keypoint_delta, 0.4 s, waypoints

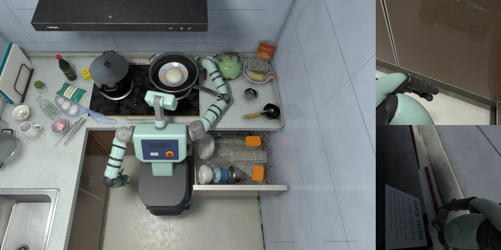R 77 1588 1272, 0 96 29, -69 -21 69, 0, tips 28 66 79, 25 96 101, 5 34 54. L -555 2041 518, -8 61 79, 70 -53 48, 81, tips 13 10 103, 18 -89 104, 3 -89 105. Base. Camera 2390, 0 91 42, 100 0 0

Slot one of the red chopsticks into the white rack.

R524502491507501494513501498t500501501i499494502m500499500 L500500500500500500500499500 B500500500
